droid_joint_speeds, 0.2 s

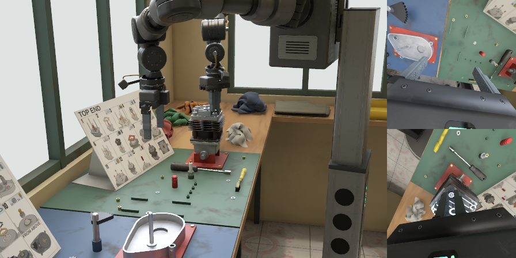R joints 94 -8 -114 107 -66 -3 -129, 380 20 1036, 0 0 -100, 46 89 0, 13. L joints 107 69 -126 120 -70 -5 -30, 387 456 1068, 0 0 -100, 21 -98 0, 110. Torso joints 921. Base. Camera -261 1545 1435, 41 -87 -28, -90 -43 -1

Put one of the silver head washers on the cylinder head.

[0.00, 0.00, 0.00, -0.01, 0.00, 0.00, 0.00, 0.79, 0.00, 0.00, 0.00, 0.00, 0.00, 0.00, 0.00, 0.00, 0.000, 0.000, 0.000, 0.00]
